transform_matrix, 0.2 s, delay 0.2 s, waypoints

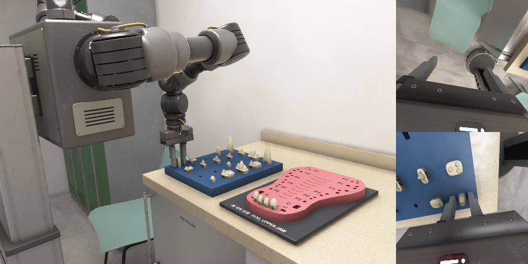R 385 4 47, 0 0 -100, -100 6 0, 29. L 414 457 268, 0 0 -100, 0 -100 0, 110. Base. Camera -233 -853 400, 62 75 -23, 76 -65 -5
right matrix: -0.064 -0.998 -0.002 0.385 -0.998 0.064 0.000 0.004 0.000 0.002 -1.000 0.047; gripper: 0.029
left matrix: 1.000 -0.002 0.000 0.414 -0.002 -1.000 0.001 0.457 0.000 -0.001 -1.000 0.268; gripper: 0.110
base: 0.000 0.000 0.000

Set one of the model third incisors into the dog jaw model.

right matrix: -0.065 -0.998 -0.001 0.384 -0.998 0.065 -0.001 0.003 0.001 0.000 -1.000 0.040
base: 0.000 0.000 0.001
